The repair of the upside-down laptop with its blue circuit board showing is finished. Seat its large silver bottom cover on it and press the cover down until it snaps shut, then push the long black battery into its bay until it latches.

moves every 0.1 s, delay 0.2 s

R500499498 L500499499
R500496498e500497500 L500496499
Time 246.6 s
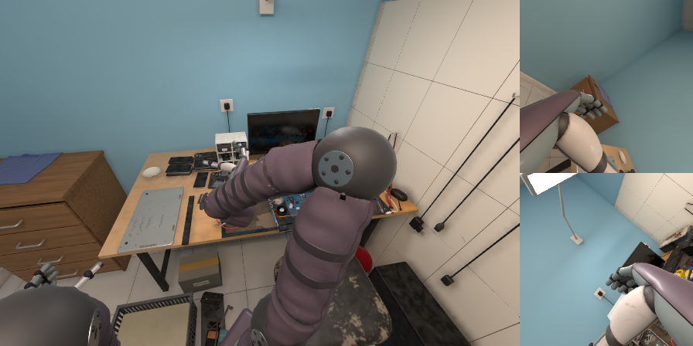C538 R466595397431494573573485567114t515476637i521609641m504609641r487610636l472611618e530539300 L379628311497496600600495503114t515524637i521391641m504391641r487390636l472389618e452555256

R500489498e500490500 L500489499e500490500
R500480498e500482500 L501481498e500482500
R500475499e500476500 L501476498e500477501
R500476499e499477501 L501477498e500478501
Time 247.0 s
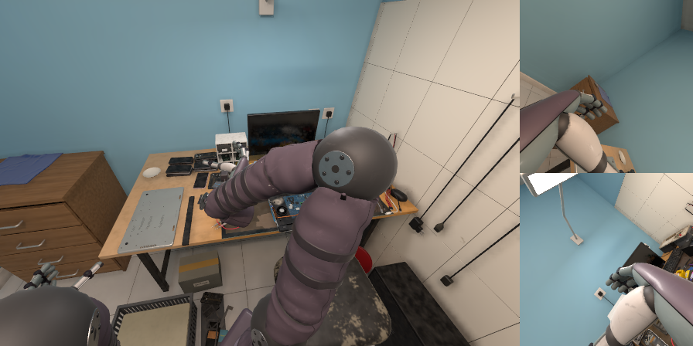C538 R466595397431494573573485567114t515476637i521609641m504609641r487610636l472611618e530540300 L379628312497496600600495503114t515524637i521391641m504391641r487390636l472389618e452555256

R501483499e499484501 L500484499e499485501
hold
R500497498
hold
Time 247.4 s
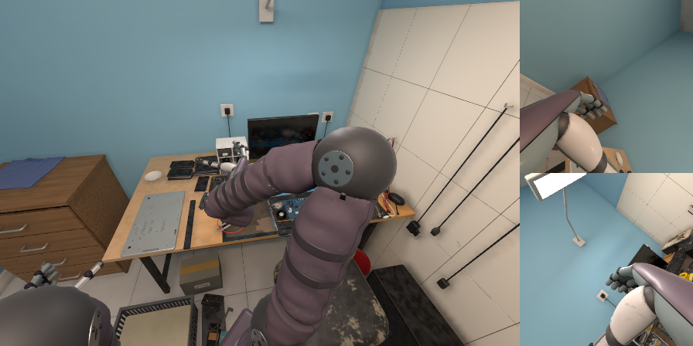C538 R466595397431494573572485567114t515476637i521609641m504609641r487610636l472611618e530539300 L379628312497496600600495503114t515524637i521391641m504391641r487390636l472389618e452555256

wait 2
Rt518498499r499512497l497508495
Rr498518494l494505497
Rt518499498r498516494l495505497
Rt518500497r499511496l497505496
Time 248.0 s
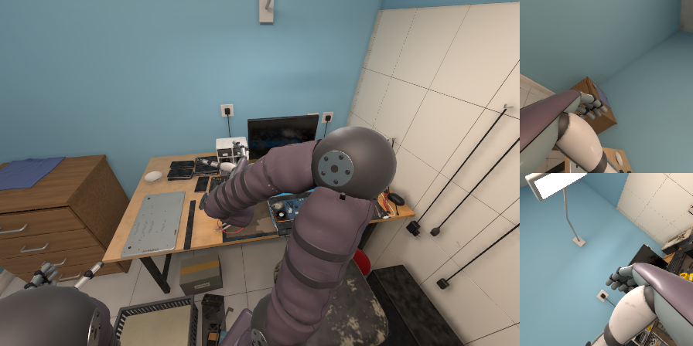C538 R466595397431494573572485567114t530474637i521609641m504609641r486621633l469616615e530539300 L379628312497496600600495503114t515524637i521391641m504391641r487390636l472389618e452555256

Rt515500497r499507498
Rt511500498r499505499l499505496
Rt513500497r499505499
Rt515501496r500505499
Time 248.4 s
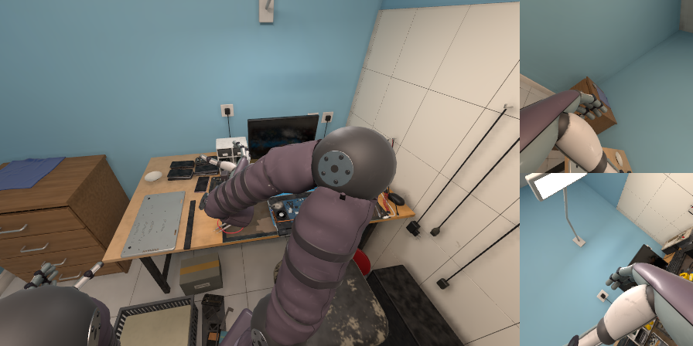C538 R466595397431494573572485567114t548474634i521609641m504609641r485633629l466617614e530539300 L379628312497496600600495503114t515524637i521391641m504391641r487390636l472389618e452555256

Rt517501494r500505498l499505496
Rt517501493r500505498l499505496
Rt516502493l499505496
Rt515502492l499505496
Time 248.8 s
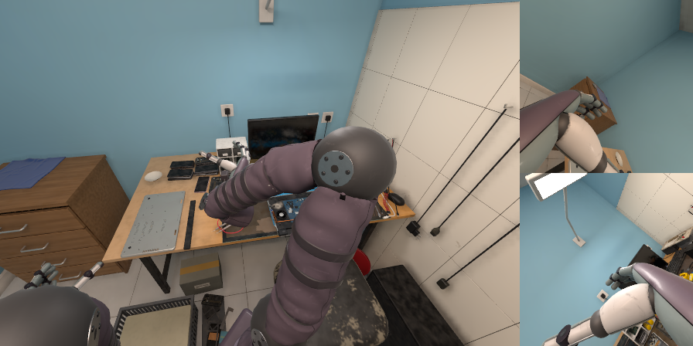C538 R466595397431494573572485567114t570475627i521609641m504609641r484641627l466620613e530539300 L379628312497496600600495503114t515524637i521391641m504391641r487390636l472389618e452555256

Rt516503491l499505496
Rt514503491l499505496
Rt513503492l499505496
R501498498t513504491l499504496
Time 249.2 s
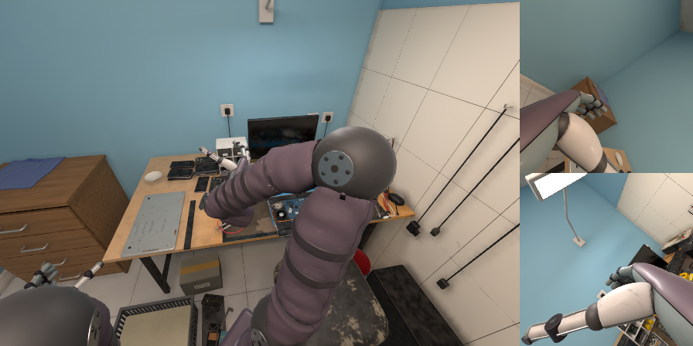C538 R466595397431494573572485567114t591478615i521609641m504609641r484643626l465624609e530539300 L379628312497496600600495503114t515524637i521391641m504391641r487390636l472389618e452555256

R501497497t511504491l500502498
Rt513505489l500502498
Rt511504489
Rt509504490l499503497
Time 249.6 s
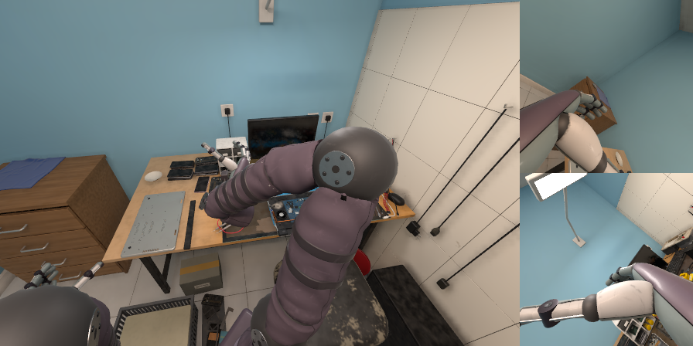C538 R466595397431494573573485567110t607484603i521609641m504609641r484643626l465626608e530539299 L379628312497496600600495503114t515524637i521391641m504391641r487390636l472389618e452555256

R500499498t510504489
Rt508504491
Rt507504491
R496503501500499497500t509506487 L497499494500499500500
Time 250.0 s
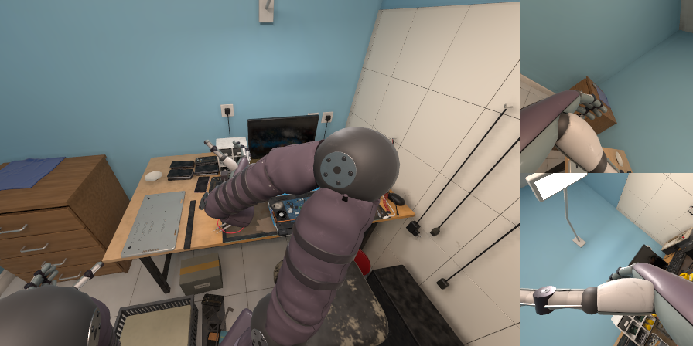C538 R466595396431494573572485567105t620489588i521609641m504609641r484643626l464626608e530539299 L379628312497496600600495503114t515524637i521391641m504391641r487390636l472389618e452555256

R488513509500496491500t508506487 L490499485500496500500
R478525518500493483500t507506487 L481499473500493500500e491499499
R469536526500491475500t507506487 L474499463500490500500e487500499
R463544531500489470500t505505490 L468499456501488500500e483501499
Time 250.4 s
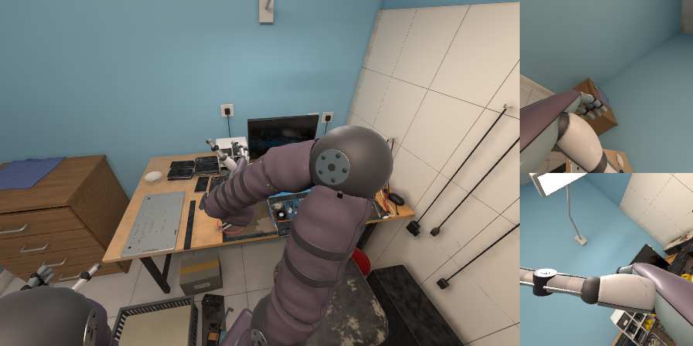C538 R463599399429500570569480570098t630497573i521609641m504609641r484643626l464626608e527539303 L376628308494496600600495506114t515524637i521391641m504391641r487390636l472389618e450554256

R458549535499488467500t504505490 L465500451501487500500e479501498
R455551536499487465500t505507486 L463500449500486500500e477501498
R454552537499487464500t504507486 L462500448500486500500e476501497
R453552537500486464500t503506488 L462499448500485500500e475502497
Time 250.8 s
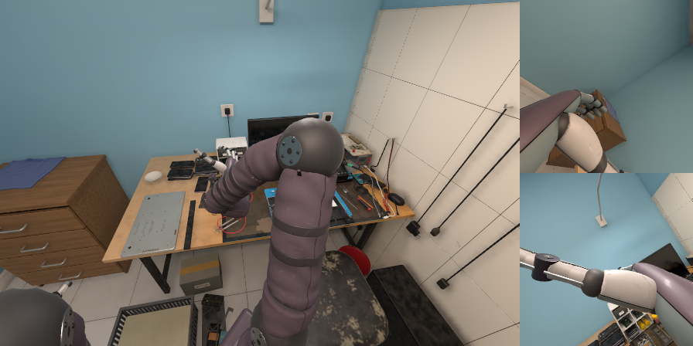C538 R449616410425527560548459578090t637504557i521609641m504610641r484642626l464626608e517543316 L364628293480496598598495520114t515524637i521391641m504391641r487390636l472389618e444554255

R453552537500486464500t502505489 L462499448500485500500e474503496
R452552538500487464500 L462499448500485500500e474503496
R451552537499487464500t501502496 L462500448500486500500e473504495
R450553537499487464500 L462500449501486500500e473505495
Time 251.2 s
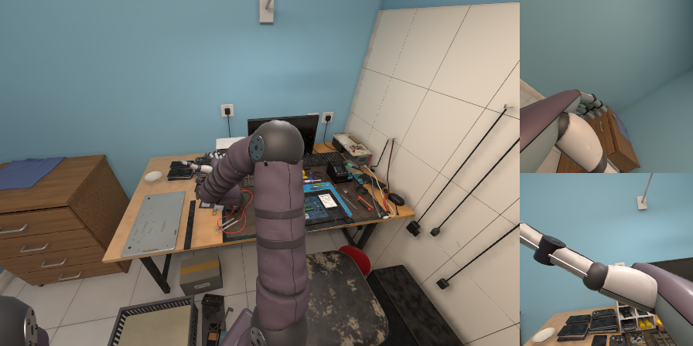C538 R434636423434557548515447583083t640512542i521609641m504610641r484642626l464626608e505550329 L350629276463496593593496536114t515524637i521391641m504391641r487390636l472389618e436555254

R450553537499487464500 L463499451501486500500e474505494
R449553537500487465500 L467499455501487500500e477504494
R449554537500486465500 L471499460500488500500e479504495
R449555535500487467500 L475500466500490500500e483504495
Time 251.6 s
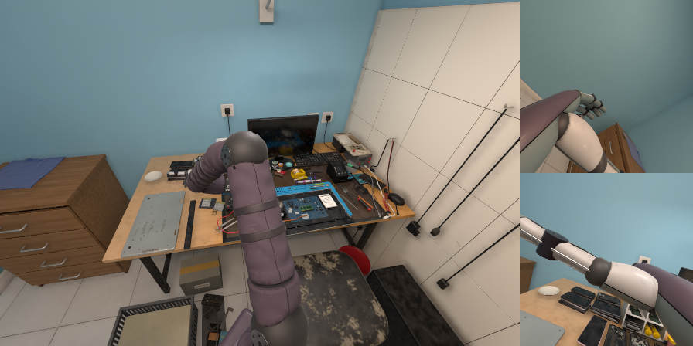C538 R419655435456581539480449584082t641512541i521609641m504610641r484642626l464626608e487562338 L337628260450495586586495550114t515524637i521391641m504391640r487390636l472389618e427556252

R451555533500489471500 L480500472500492500500e486503496
R454552528501491478500 L486500480500494500500e490503497
R461548522 L492499488e494501499
R470544517
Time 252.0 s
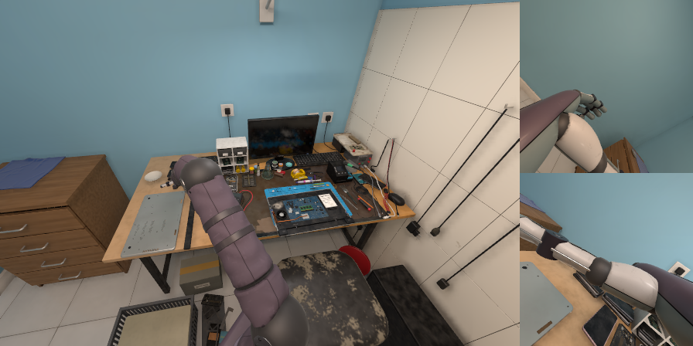C538 R407673446480592533456461581082t641512541i521609641m504610641r484642626l464626607e466577340 L330629250442496581581495558114t515524637i521391641m504391640r487390636l472389618e423557251

R479538513501499499500
R486528509
R492516505
L501499499
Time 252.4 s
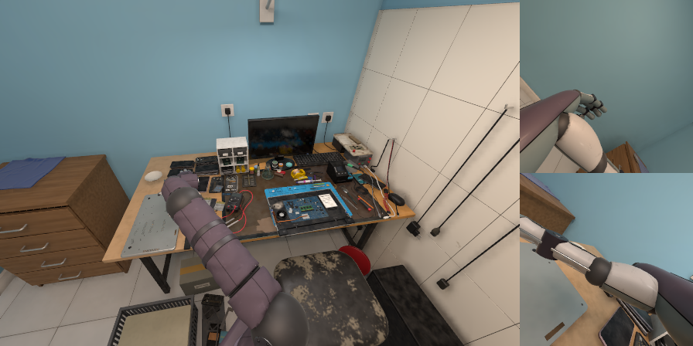C538 R397689453486593533450465579082t641512541i521609641m504610641r484642626l464626607e450604340 L329629248440496580580495560114t515524637i521391641m504391640r487390636l472389618e422558250

R499500500
hold
hold
hold
hold
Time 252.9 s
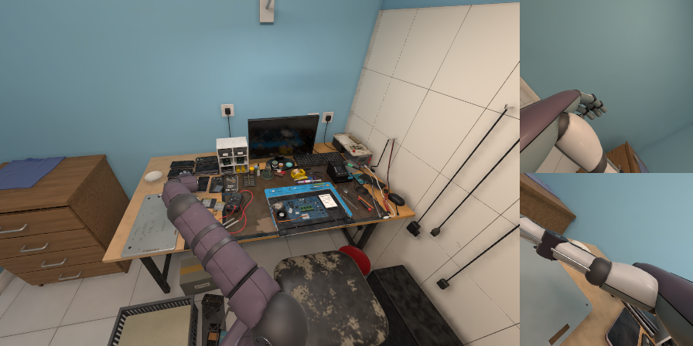C538 R396691453485593533450464579082t641512541i521609641m504610641r484642626l464626607e449607341 L329629249440496580580495560114t515524637i521391641m504391640r487390636l472389618e422558250

hold
R501499499 L501499498
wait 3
R502507499
R503516498
R504528497
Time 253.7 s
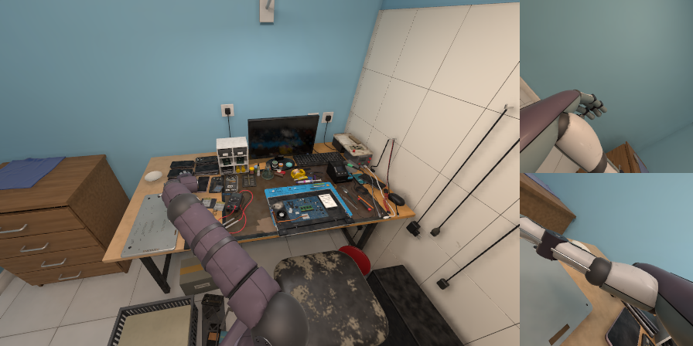C538 R396691453485593533450464579082t641512541i521609641m504610641r484642626l464627607e449607341 L329629248440496580580495560114t515524637i521391641m504391640r487390636l472389618e422557250

R504533493500501500500
R506528481500502500500
R508519467500504500500
R509508455500506500500
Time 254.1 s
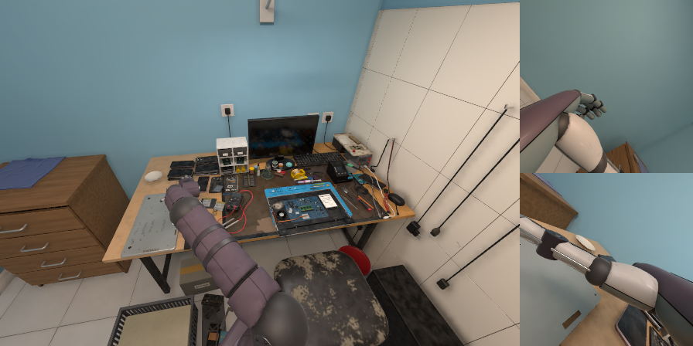C538 R398702451486593533451464579082t641512541i521609641m504610641r484642626l464627607e449612341 L329629248440496580580495560114t515524637i521391641m504391640r487390636l472389618e422557250

R511503449500507500500
R512501446500507500500i500497501
R512500446500507499500i500495501
R512500448499507499500i500493502
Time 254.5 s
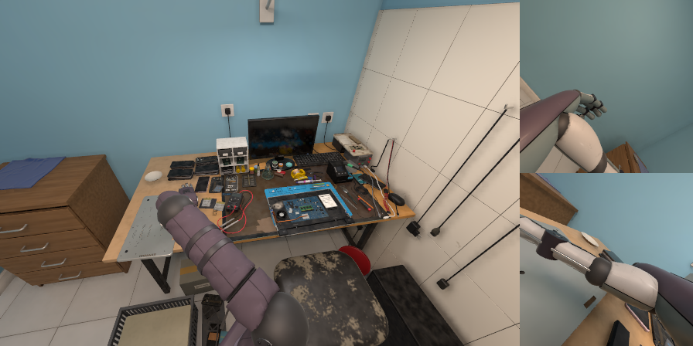C538 R400703439487593535456463582083t641512541i521612640m504610640r484642626l464627607e445604336 L329629248440496580580495560114t515524637i521391641m504391640r487390636l472389618e422557250

R511500453499506499500i501493502
R510501459499506499500
R508501466
R506501477499503499500i500494501
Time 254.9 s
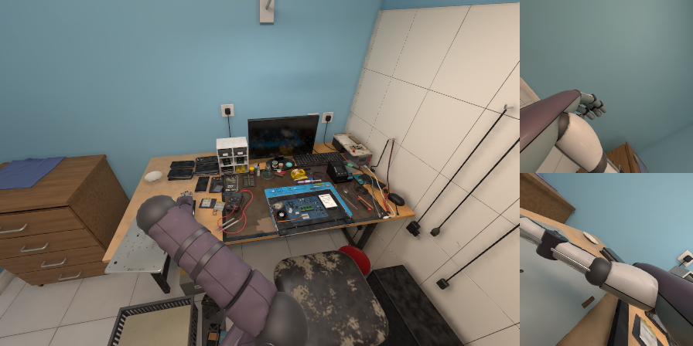C538 R403703421490593536463463585082t641512541i521609641m504610640r484642626l464627607e440593324 L329629248440495580580495560114t515524637i521391641m504391640r487390636l472389618e422558251

Ri500495500
Ri499496500
Ri499498500
Ri499499500
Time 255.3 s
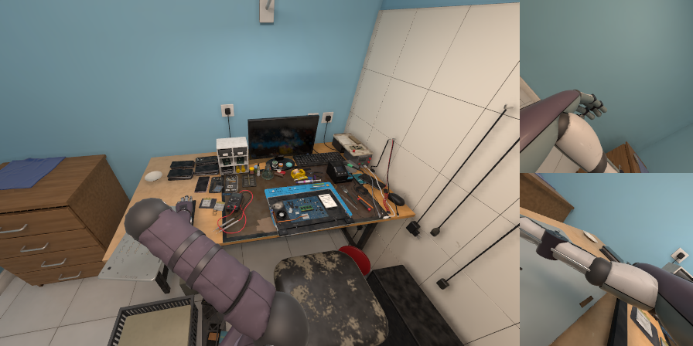C538 R405703415491593536465463586081t641512541i521608640m504610640r484642626l464627607e438591320 L329629248440496580580495560114t515524637i521391641m504391640r487390636l472389618e422558251

R501501499i499500501
R502501494499501499500e495502492
R504501484499502499500i500499502e492500485
R505501473499504500500i501497502e490497478
R506500464499505500500i501493502e490493473
R507500459499506500500i502491501m500499500e490492470
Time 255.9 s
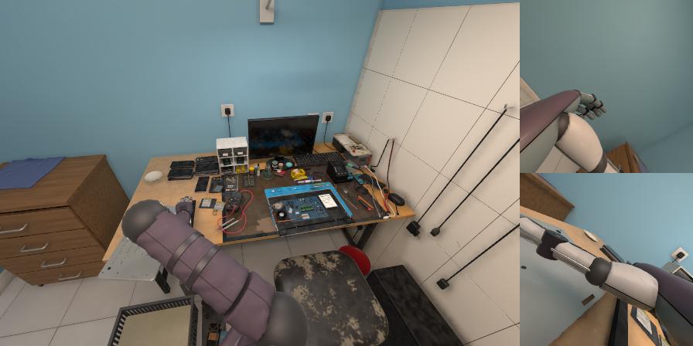C538 R405703412492593536466463587084t641512541i520613640m504610640r484642626l464627607e437591316 L329629248440496580580495560114t515524637i521391641m504391640r487390636l472389618e422557250

R507501458499506499500i502493501e491492470
R507501461499506499500i501494500
R506502465499505499500i500494500
R506501470499505499500i498494500
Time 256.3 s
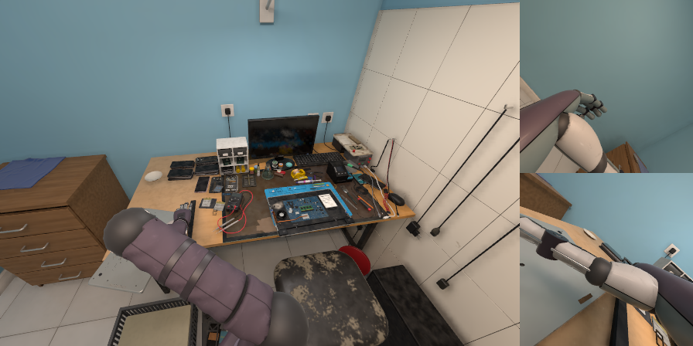C538 R407703400494593537472463589082t641512541i522610641m504609640r484642626l464627607e434587307 L329629248440496580580495560114t515524637i521391641m504391640r487390636l472389618e422558251

R505501475i497495501
R504501481499503499500i497496502
Ri498497503
Ri501497503
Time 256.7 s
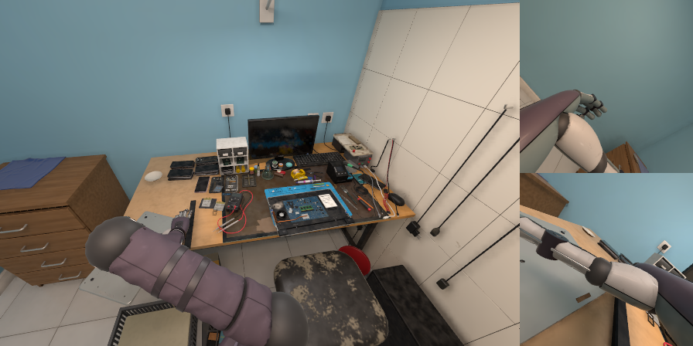C538 R409703390496593537476463590081t641512541i520608640m504609640r484642626l464627607e433586301 L329629249440496580580495560114t515524637i521391641m504391640r487390636l472389618e422558251

Ri503496502l500501499
R501501499499500500500i505494501
Ri505495500
Ri505497499
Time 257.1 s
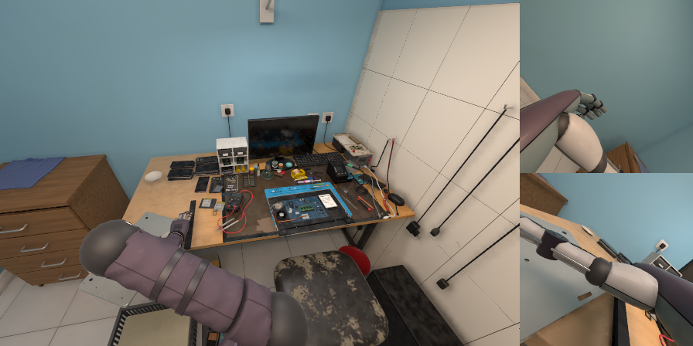C538 R409703388497593537477463590083t641512541i520611641m504609640r484642626l464627607e433585300 L329629249440496580580495560114t515524637i521391641m504391640r487390636l472389618e422558251

Ri502497499
Ri499495500
Ri495494501
R500498500t495491518i497490501m500494500r502474509l505489508
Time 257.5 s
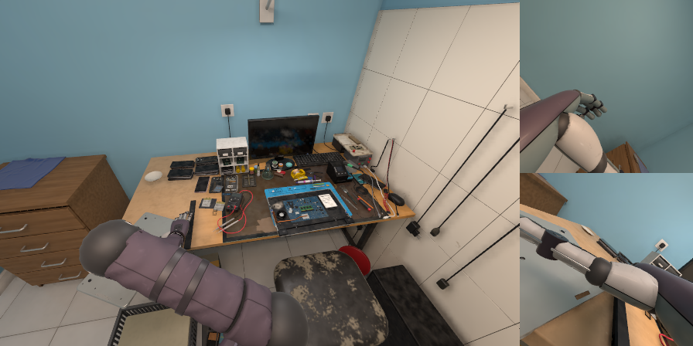C538 R409704388497593537477463590082t641512541i525610640m504609640r484642626l464627607e433585300 L329629249440496580580495560114t515524637i521391641m504391640r487390636l472389618e422558251

R501484501t476478552i499484501m500488500r503456510l508474514
R502468502498501500500t446473574i500485501m500488500
R500457498495508504500t415481570i500486501m500488500
R498456492490516508500t400497544i500503500m500488500r500488500l501488500
